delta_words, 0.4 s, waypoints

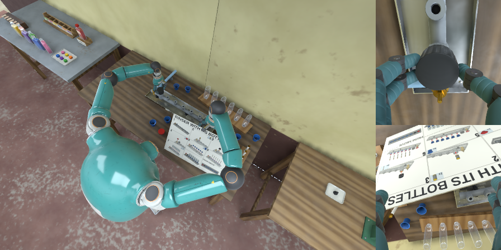R 151 906 458, 0 100 0, -70 0 71, 126, tips 0 -75 146, 12 74 147, -12 74 147. L -185 1110 920, 2 100 1, -65 2 -76, 43, tips 0 30 145, 12 -30 147, -12 -30 146. Base. Camera 1219, 2 88 48, 100 -3 0

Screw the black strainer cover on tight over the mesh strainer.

R right 0 L down 1 cw 5 open 7t500504500i500496500m500496500 B500500500
